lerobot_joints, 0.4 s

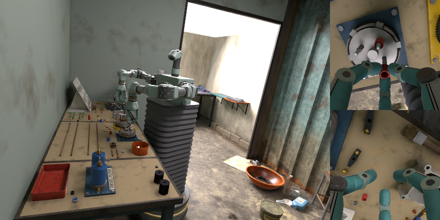R joints 68 101 -67 134 -120 106 111, 256 -454 133, 0 0 -100, 36 93 0, 30, tips 0 -23 147, 20 11 147, -20 11 147. L joints 94 25 -96 111 -120 101 -41, 439 68 107, 0 -1 -100, -8 -100 1, 11, tips 0 13 146, 12 -7 146, -12 -7 146. Torso joints 388. Base. Camera 1125 1220 550, -63 -74 -24, -77 62 13
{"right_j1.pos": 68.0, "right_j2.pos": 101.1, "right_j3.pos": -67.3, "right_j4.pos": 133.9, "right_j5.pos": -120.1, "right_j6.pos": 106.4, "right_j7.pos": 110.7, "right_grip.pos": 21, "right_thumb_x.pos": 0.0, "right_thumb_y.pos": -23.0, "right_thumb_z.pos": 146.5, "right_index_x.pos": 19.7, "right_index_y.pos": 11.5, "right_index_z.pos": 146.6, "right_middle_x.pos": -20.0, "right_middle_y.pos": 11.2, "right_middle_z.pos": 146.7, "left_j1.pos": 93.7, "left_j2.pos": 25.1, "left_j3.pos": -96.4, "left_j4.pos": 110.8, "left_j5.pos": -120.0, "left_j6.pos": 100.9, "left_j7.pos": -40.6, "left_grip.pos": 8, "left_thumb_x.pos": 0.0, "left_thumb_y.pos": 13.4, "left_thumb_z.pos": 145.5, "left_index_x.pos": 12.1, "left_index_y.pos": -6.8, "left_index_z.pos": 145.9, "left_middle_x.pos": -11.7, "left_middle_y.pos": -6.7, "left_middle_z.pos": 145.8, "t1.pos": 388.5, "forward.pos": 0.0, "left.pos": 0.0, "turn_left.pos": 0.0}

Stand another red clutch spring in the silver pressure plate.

{"right_j1.pos": 68.0, "right_j2.pos": 101.2, "right_j3.pos": -67.3, "right_j4.pos": 133.9, "right_j5.pos": -120.1, "right_j6.pos": 106.4, "right_j7.pos": 110.7, "right_grip.pos": 21, "right_thumb_x.pos": 0.0, "right_thumb_y.pos": -23.1, "right_thumb_z.pos": 146.5, "right_index_x.pos": 20.1, "right_index_y.pos": 11.7, "right_index_z.pos": 146.5, "right_middle_x.pos": -19.4, "right_middle_y.pos": 10.7, "right_middle_z.pos": 146.4, "left_j1.pos": 92.5, "left_j2.pos": 25.0, "left_j3.pos": -97.0, "left_j4.pos": 110.6, "left_j5.pos": -121.1, "left_j6.pos": 100.0, "left_j7.pos": -40.1, "left_grip.pos": 0, "left_thumb_x.pos": 0.0, "left_thumb_y.pos": 7.4, "left_thumb_z.pos": 142.6, "left_index_x.pos": 1.2, "left_index_y.pos": -1.8, "left_index_z.pos": 140.0, "left_middle_x.pos": -1.1, "left_middle_y.pos": -2.3, "left_middle_z.pos": 140.0, "t1.pos": 388.5, "forward.pos": 0.0, "left.pos": 0.0, "turn_left.pos": 0.0}
